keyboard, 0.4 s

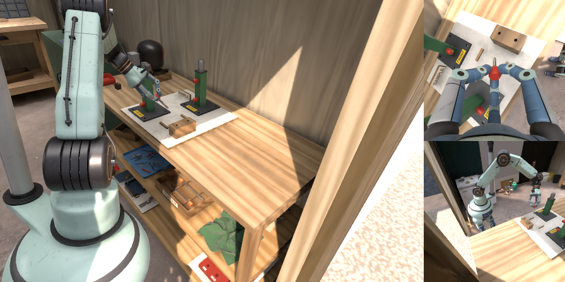R -214 472 990, 66 75 4, -59 54 -60, 15, tips 0 -15 146, 14 8 146, -13 8 146. Base. Camera 630, 3 57 82, 100 -5 0

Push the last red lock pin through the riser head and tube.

> a54 r2 w11 k2 q17 l18
